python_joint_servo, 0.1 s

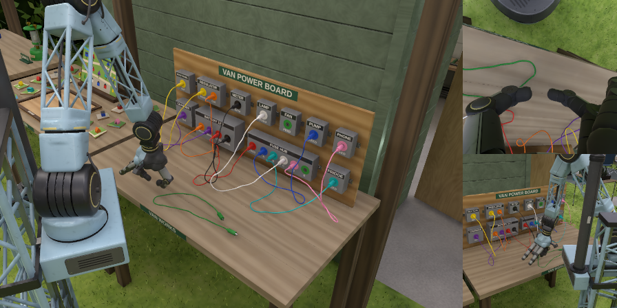R joints -74 27 -27 144 -96 -19 16, 312 346 75, 1 20 -98, -68 72 14, 27, tips 0 -26 158, 30 124 157, 0 24 160, -30 123 158. Torso joints 535. Base. Camera 178 -888 985, 29 79 -54, 94 -34 1
arm.servo_j([-1.285, 0.478, -0.464, 2.507, -1.677, -0.327, 0.275])
arm.gripper.move(0.027)
arm.move_thumb(0.000, -0.026, 0.158)
arm.move_index(0.030, 0.124, 0.157)
arm.move_middle(0.000, 0.024, 0.160)
arm.move_ring(-0.030, 0.123, 0.158)
torso.move(0.535)
base.move(0.000, 0.000, 0.000)

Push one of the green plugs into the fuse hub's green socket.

arm.servo_j([-1.282, 0.479, -0.466, 2.507, -1.678, -0.330, 0.271])
arm.gripper.move(0.026)
arm.move_ring(-0.030, 0.125, 0.156)
